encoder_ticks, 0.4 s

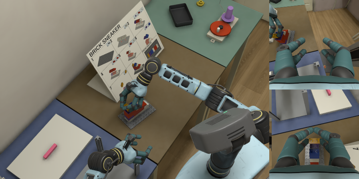R joints 48 20 -36 74 81 -84 29, 554 -39 135, -2 72 -70, 100 2 0, 0, tips 19 -8 130, 19 6 130, -19 23 131, -19 -22 131. L joints 32 65 -41 136 -78 54 -128, 338 52 209, 0 -82 -57, -100 -1 1, 44, tips 19 30 131, 19 -30 131, -19 -31 131, -19 30 131. Torso joints 723. Base. Camera -96 421 1446, 44 -35 -83, -64 -77 -2
2589,2276,1642,2886,2964,1093,2373,0,19,-8,130,19,6,130,-19,23,131,-19,-22,131,2412,2791,1579,3596,1160,2658,591,44,19,30,131,19,-30,131,-19,-31,131,-19,30,131,723,0,0,2048

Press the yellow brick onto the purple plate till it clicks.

2585,2271,1639,2875,2960,1099,2362,0,19,-6,130,19,2,129,-19,18,130,-19,-17,130,2412,2792,1580,3596,1160,2658,590,44,19,30,131,19,-31,131,-19,-31,131,-19,30,131,723,0,0,2048
